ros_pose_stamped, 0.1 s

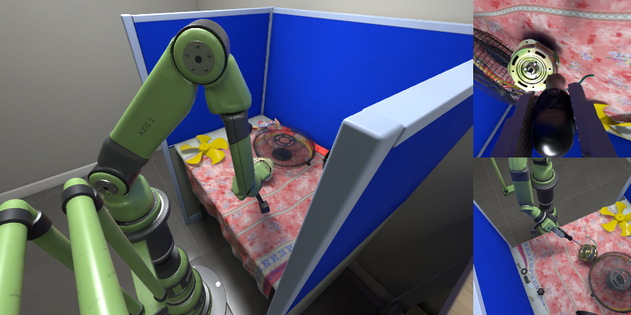R 353 -57 147, 51 48 -71, -83 7 -56, 31. Camera 47 -410 646, 42 63 -65, 83 -56 0
pose: {position: {x: 0.3530, y: -0.0573, z: 0.1466}, orientation: {x: -0.683, y: 0.624, z: -0.029, w: 0.380}}
gripper: {position: 0.0313}

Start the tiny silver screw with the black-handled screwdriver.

pose: {position: {x: 0.3554, y: -0.0571, z: 0.1479}, orientation: {x: -0.806, y: 0.433, z: -0.130, w: 0.382}}
gripper: {position: 0.0013}
